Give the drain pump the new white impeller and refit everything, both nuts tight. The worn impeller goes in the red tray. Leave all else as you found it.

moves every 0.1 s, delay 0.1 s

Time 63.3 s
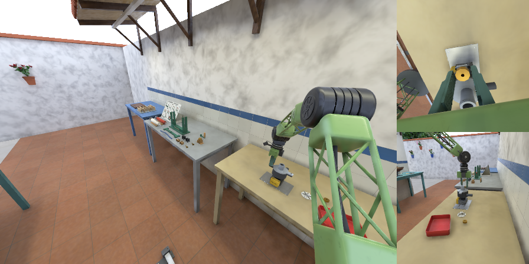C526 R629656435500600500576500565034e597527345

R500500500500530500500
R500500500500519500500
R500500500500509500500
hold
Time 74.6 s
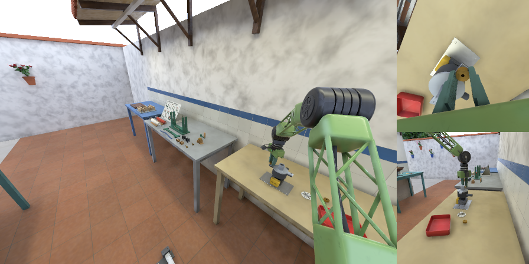C526 R629656435500600500488500599025e597528345

R500500500500459500500
R500499500500459500500
R500499499500459500500
R500499499500459500500
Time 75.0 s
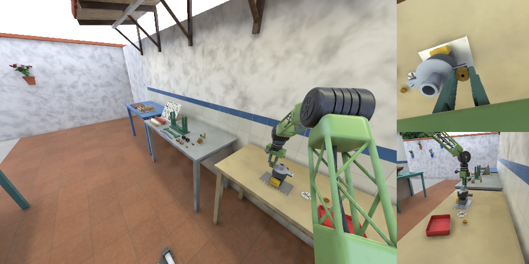C526 R629656435500600500434500575025e597528345

R500499499500459500500
R500500499500459500500
R500500499500459501500
R500500499500459501500
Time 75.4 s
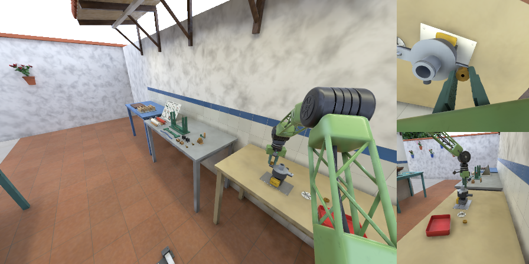C526 R629656435500600500403500524025e597528345

R501500499500459500500
R501499499500459500500
R501499499500459500500
R501499499500459500500
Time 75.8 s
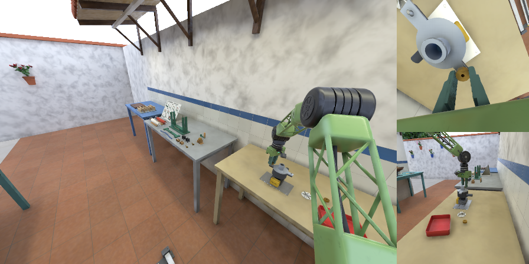C526 R629656435500600500407500464025e597528345

R501499499500459500500
R501500499500460500500
R501500499500460500500
R501499499500459500500
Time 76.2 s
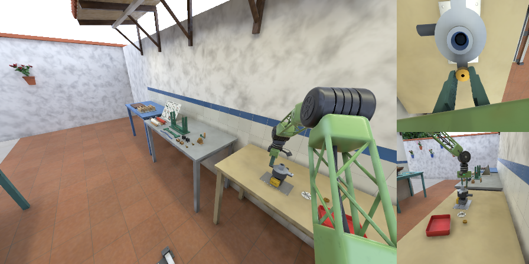C526 R629656435500600500443500418025e597528345

R501499499500459500500
R501499500500459500500
R501499500500459500500
R501499500500459500500
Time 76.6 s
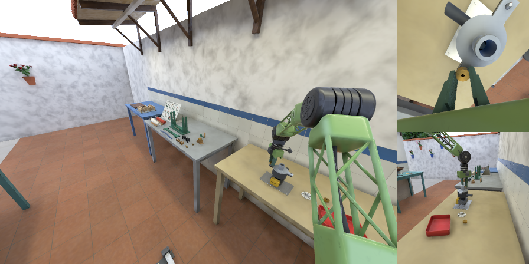C526 R628655435500600500500500400025e597528345

R501499500500459500500
R501500500500459500500
R501499500500459500500
R501499500501459500500
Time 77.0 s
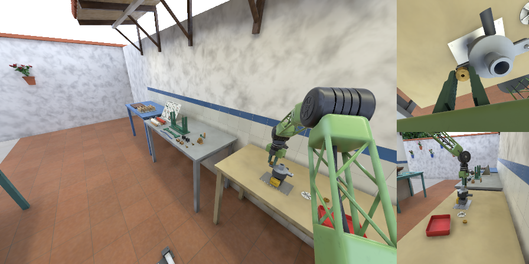C526 R628656435500600500557500418025e597528345

R501499500501464500500
R501500500500479500500
hold
hold
